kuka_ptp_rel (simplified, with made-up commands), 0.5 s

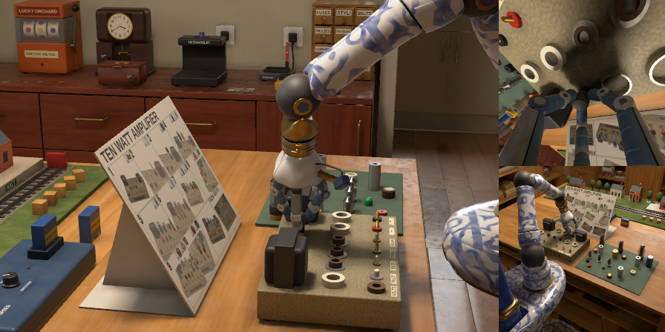R joints -48 35 -33 101 2 53 -13, 494 112 87, 2 -30 -95, 85 50 -14, 22, tips 0 -18 147, 16 10 147, -17 10 147. Torso joints 508. Base. Camera 341 1435 594, 17 -94 -30, -98 -18 0

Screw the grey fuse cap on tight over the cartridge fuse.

PTP_REL {A1 -3.70, A2 1.48, A3 -5.30, A4 0.07, A5 4.21, A6 0.11, A7 12.75}
GRIP(3.4)
SET_thumb({thumb_x 0.0, thumb_y 11.1, thumb_z -6.9})
SET_index({index_x -15.3, index_y -8.5, index_z -10.2})
SET_middle({middle_x 14.5, middle_y -8.5, middle_z -9.2})
